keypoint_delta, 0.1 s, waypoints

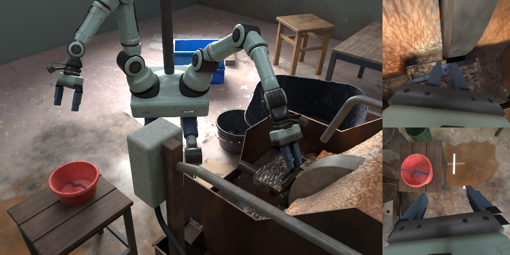R -501 714 1170, -22 87 -45, -84 7 53, 94. L 344 764 876, 28 79 -55, -89 0 -45, 25. Camera 1007, 0 58 82, 100 0 0

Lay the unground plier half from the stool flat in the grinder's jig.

R500500500501499500500500499 L504523493522500511478501489
